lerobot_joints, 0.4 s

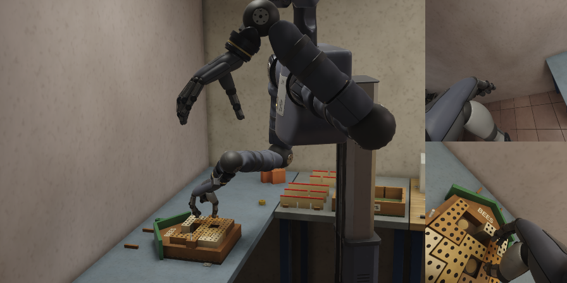R joints -2 17 -47 117 -29 -100 64, 359 -130 108, -7 -16 -99, 91 -42 0, 41, tips 15 18 124, 24 74 126, 6 74 125, -10 42 57, -22 41 52. L joints -48 79 95 113 93 -99 12, 354 496 568, 0 0 -100, -100 0 0, 96, tips 15 12 123, 21 -106 124, 4 -106 125, -13 -107 122, -28 -104 102. Torso joints 918. Base. Camera 410 1638 797, -5 -97 -24, -100 6 -4
{"right_j1.pos": -1.6, "right_j2.pos": 16.6, "right_j3.pos": -47.0, "right_j4.pos": 117.3, "right_j5.pos": -28.5, "right_j6.pos": -99.7, "right_j7.pos": 64.0, "right_grip.pos": 42, "right_thumb_x.pos": 14.7, "right_thumb_y.pos": 18.4, "right_thumb_z.pos": 124.4, "right_index_x.pos": 24.1, "right_index_y.pos": 74.2, "right_index_z.pos": 125.8, "right_middle_x.pos": 6.3, "right_middle_y.pos": 73.9, "right_middle_z.pos": 125.3, "right_ring_x.pos": -9.8, "right_ring_y.pos": 41.9, "right_ring_z.pos": 57.4, "right_little_x.pos": -21.9, "right_little_y.pos": 40.6, "right_little_z.pos": 51.7, "left_j1.pos": -48.4, "left_j2.pos": 79.0, "left_j3.pos": 94.9, "left_j4.pos": 112.6, "left_j5.pos": 92.9, "left_j6.pos": -99.0, "left_j7.pos": 11.7, "left_grip.pos": 100, "left_thumb_x.pos": 15.0, "left_thumb_y.pos": 12.0, "left_thumb_z.pos": 123.1, "left_index_x.pos": 21.1, "left_index_y.pos": -105.7, "left_index_z.pos": 124.2, "left_middle_x.pos": 4.0, "left_middle_y.pos": -106.2, "left_middle_z.pos": 125.3, "left_ring_x.pos": -12.6, "left_ring_y.pos": -106.9, "left_ring_z.pos": 121.5, "left_little_x.pos": -28.2, "left_little_y.pos": -104.4, "left_little_z.pos": 102.2, "t1.pos": 918.3, "forward.pos": 0.0, "left.pos": 0.0, "turn_left.pos": 0.0}

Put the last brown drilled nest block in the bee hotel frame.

{"right_j1.pos": -12.6, "right_j2.pos": 28.5, "right_j3.pos": -37.4, "right_j4.pos": 129.9, "right_j5.pos": -24.5, "right_j6.pos": -99.1, "right_j7.pos": 69.0, "right_grip.pos": 48, "right_thumb_x.pos": 14.9, "right_thumb_y.pos": 15.7, "right_thumb_z.pos": 124.3, "right_index_x.pos": 24.0, "right_index_y.pos": 77.3, "right_index_z.pos": 125.7, "right_middle_x.pos": 6.2, "right_middle_y.pos": 76.8, "right_middle_z.pos": 125.2, "right_ring_x.pos": -9.8, "right_ring_y.pos": 40.9, "right_ring_z.pos": 63.4, "right_little_x.pos": -21.3, "right_little_y.pos": 39.3, "right_little_z.pos": 58.3, "left_j1.pos": -48.5, "left_j2.pos": 78.9, "left_j3.pos": 94.7, "left_j4.pos": 112.5, "left_j5.pos": 92.8, "left_j6.pos": -98.8, "left_j7.pos": 11.6, "left_grip.pos": 100, "left_thumb_x.pos": 15.0, "left_thumb_y.pos": 12.0, "left_thumb_z.pos": 123.1, "left_index_x.pos": 21.1, "left_index_y.pos": -105.7, "left_index_z.pos": 124.2, "left_middle_x.pos": 4.0, "left_middle_y.pos": -106.2, "left_middle_z.pos": 125.3, "left_ring_x.pos": -12.6, "left_ring_y.pos": -106.9, "left_ring_z.pos": 121.5, "left_little_x.pos": -28.2, "left_little_y.pos": -104.4, "left_little_z.pos": 102.2, "t1.pos": 919.0, "forward.pos": 0.0, "left.pos": 0.0, "turn_left.pos": 0.0}
